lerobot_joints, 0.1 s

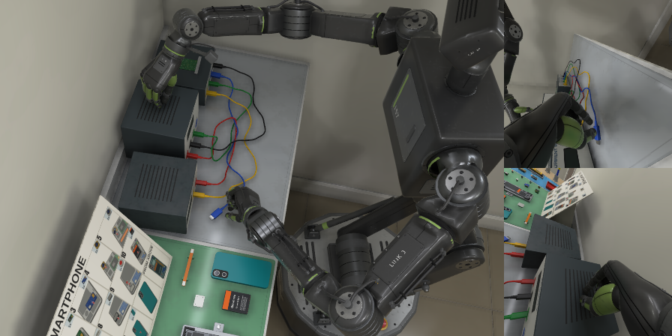R joints 67 30 -52 55 80 -64 -35, 658 -209 165, 5 4 -100, 68 73 6, 0, tips 15 37 124, 16 56 126, 6 43 74, -10 41 66, -21 39 59. L joints 63 43 -95 99 81 -21 -68, 475 55 38, 57 -18 -80, 27 96 -2, 0, tips 15 -36 124, 16 -58 126, 7 -43 74, -10 -40 66, -21 -39 60. Torso joints 460. Base. Camera 562 750 1345, -10 -53 -84, -100 5 8
{"right_j1.pos": 67.0, "right_j2.pos": 30.1, "right_j3.pos": -51.5, "right_j4.pos": 54.9, "right_j5.pos": 80.2, "right_j6.pos": -64.0, "right_j7.pos": -34.7, "right_grip.pos": 0, "right_thumb_x.pos": 14.9, "right_thumb_y.pos": 37.3, "right_thumb_z.pos": 124.4, "right_index_x.pos": 16.1, "right_index_y.pos": 56.4, "right_index_z.pos": 125.5, "right_middle_x.pos": 6.0, "right_middle_y.pos": 43.2, "right_middle_z.pos": 74.2, "right_ring_x.pos": -10.0, "right_ring_y.pos": 40.7, "right_ring_z.pos": 65.8, "right_little_x.pos": -21.1, "right_little_y.pos": 39.4, "right_little_z.pos": 59.3, "left_j1.pos": 63.0, "left_j2.pos": 42.7, "left_j3.pos": -95.1, "left_j4.pos": 99.1, "left_j5.pos": 81.0, "left_j6.pos": -20.5, "left_j7.pos": -68.4, "left_grip.pos": 0, "left_thumb_x.pos": 14.9, "left_thumb_y.pos": -35.9, "left_thumb_z.pos": 124.4, "left_index_x.pos": 16.1, "left_index_y.pos": -58.0, "left_index_z.pos": 125.8, "left_middle_x.pos": 6.5, "left_middle_y.pos": -43.5, "left_middle_z.pos": 74.4, "left_ring_x.pos": -9.6, "left_ring_y.pos": -39.8, "left_ring_z.pos": 66.4, "left_little_x.pos": -21.5, "left_little_y.pos": -39.1, "left_little_z.pos": 59.8, "t1.pos": 460.5, "forward.pos": 0.0, "left.pos": 0.0, "turn_left.pos": 0.0}

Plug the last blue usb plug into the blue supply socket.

{"right_j1.pos": 65.5, "right_j2.pos": 29.5, "right_j3.pos": -51.7, "right_j4.pos": 53.8, "right_j5.pos": 80.4, "right_j6.pos": -62.7, "right_j7.pos": -35.9, "right_grip.pos": 0, "right_thumb_x.pos": 16.8, "right_thumb_y.pos": 38.1, "right_thumb_z.pos": 124.5, "right_index_x.pos": 15.8, "right_index_y.pos": 56.1, "right_index_z.pos": 125.8, "right_middle_x.pos": 5.8, "right_middle_y.pos": 43.5, "right_middle_z.pos": 73.6, "right_ring_x.pos": -10.0, "right_ring_y.pos": 40.7, "right_ring_z.pos": 65.9, "right_little_x.pos": -20.8, "right_little_y.pos": 39.5, "right_little_z.pos": 59.4, "left_j1.pos": 61.3, "left_j2.pos": 39.8, "left_j3.pos": -89.1, "left_j4.pos": 90.7, "left_j5.pos": 104.9, "left_j6.pos": -29.5, "left_j7.pos": -98.1, "left_grip.pos": 0, "left_thumb_x.pos": 15.0, "left_thumb_y.pos": -36.0, "left_thumb_z.pos": 124.4, "left_index_x.pos": 16.1, "left_index_y.pos": -57.9, "left_index_z.pos": 125.8, "left_middle_x.pos": 6.5, "left_middle_y.pos": -43.5, "left_middle_z.pos": 74.4, "left_ring_x.pos": -9.6, "left_ring_y.pos": -39.8, "left_ring_z.pos": 66.5, "left_little_x.pos": -21.4, "left_little_y.pos": -39.1, "left_little_z.pos": 59.9, "t1.pos": 460.0, "forward.pos": 0.0, "left.pos": 0.0, "turn_left.pos": 0.0}
